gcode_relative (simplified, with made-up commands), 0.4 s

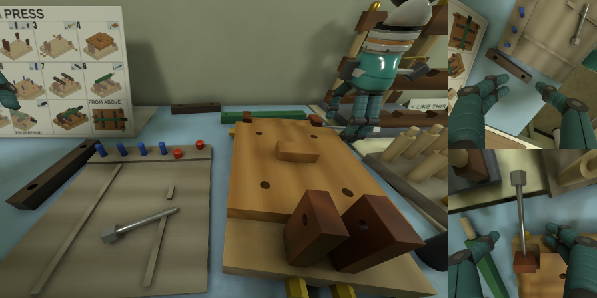R 501 -269 61, 7 -3 -100, -99 13 -7, 76, tips 0 -47 145, 12 46 147, -12 46 147. L 368 301 161, 4 0 -100, -88 -48 -3, 43, tips 0 30 145, 12 -30 147, -12 -30 147. Base. Head 0 40. Camera 193 0 243, 77 0 -64, 0 -100 0

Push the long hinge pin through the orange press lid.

T1 G91 G1 X-0.1 Y4.2 Z27.7 A1.0 B0.0 C-3.0 S76.0
T2 G91 G1 X0.0 Y0.0 Z0.0 A0.0 B0.0 C0.0 S43.3
